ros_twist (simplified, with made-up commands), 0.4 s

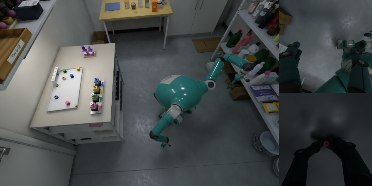R 246 -361 18, 2 -4 -100, 33 -94 4, 5, tips 0 -12 146, 12 10 147, -12 10 147. L 308 389 792, 0 0 -100, 0 -100 0, 126, tips 0 75 145, 12 -74 147, -12 -74 147. Base. Camera 357 -739 1874, -43 29 -85, 62 78 -5

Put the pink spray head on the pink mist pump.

right_twist: {linear: {x: 0.000, y: 0.000, z: 0.023}, angular: {x: 0.00, y: 0.00, z: 0.00}}
right_gripper: {position: 0.000}
right_thumb: {thumb_x: 0.000, thumb_y: 0.000, thumb_z: 0.000}
right_index: {index_x: 0.000, index_y: 0.000, index_z: 0.000}
right_middle: {middle_x: 0.000, middle_y: 0.000, middle_z: 0.000}
left_twist: {linear: {x: 0.000, y: 0.000, z: 0.000}, angular: {x: 0.00, y: 0.00, z: 0.00}}
left_gripper: {position: 0.126}
left_thumb: {thumb_x: 0.000, thumb_y: 0.000, thumb_z: 0.000}
left_index: {index_x: 0.000, index_y: 0.000, index_z: 0.000}
left_middle: {middle_x: 0.000, middle_y: 0.000, middle_z: 0.000}
cmd_vel: {linear: {x: 0.000, y: 0.000}, angular: {z: 0.000}}
